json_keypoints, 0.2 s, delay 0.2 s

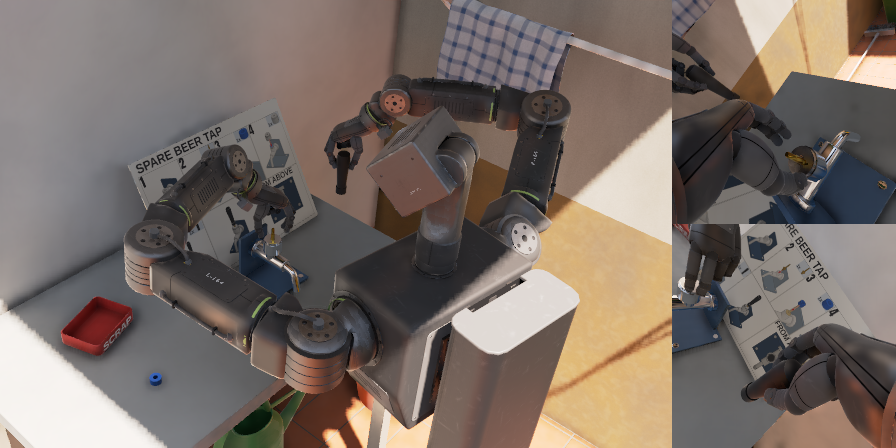R 534 -236 221, 0 0 -100, 79 61 0, 21, tips 14 22 104, 20 56 105, 5 55 105, -9 35 47, -18 35 43. L 504 -28 150, -1 0 -100, 18 98 0, 42, tips 13 -13 105, 20 -67 105, 5 -68 105, -8 -34 55, -18 -33 50. Base. Camera -521 727 1130, 59 -54 -60, -63 -77 6
{"right": {"points": [534.0, -236.4, 340.7, 517.9, -248.6, 220.7, 550.2, -223.9, 220.7], "thumb": [13.6, 22.1, 104.5], "index": [20.3, 55.6, 105.2], "middle": [4.9, 55.1, 105.0], "ring": [-8.5, 35.1, 47.4], "little": [-18.2, 34.7, 43.1]}, "left": {"points": [504.5, -28.7, 269.8, 509.3, 2.0, 149.9, 498.4, -58.5, 149.7], "thumb": [12.7, -13.4, 104.6], "index": [19.8, -67.3, 105.3], "middle": [5.2, -67.8, 105.1], "ring": [-8.4, -33.5, 55.0], "little": [-17.5, -32.7, 49.9]}, "base": [0.0, 0.0, 0.000]}

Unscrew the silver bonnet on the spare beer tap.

{"right": {"points": [533.8, -236.2, 340.9, 523.5, -244.1, 220.9, 544.2, -228.3, 220.9], "thumb": [14.2, 34.4, 101.4], "index": [19.2, 49.4, 103.7], "middle": [5.2, 50.1, 103.1], "ring": [-8.6, 35.2, 47.1], "little": [-17.9, 34.8, 43.2]}, "left": {"points": [504.3, -28.5, 241.0, 509.6, 3.7, 121.1, 498.1, -59.8, 120.9], "thumb": [12.8, -10.7, 104.6], "index": [19.8, -67.9, 105.3], "middle": [5.2, -68.1, 105.1], "ring": [-8.4, -33.6, 56.2], "little": [-17.2, -32.8, 50.3]}, "base": [0.0, 0.1, 0.000]}
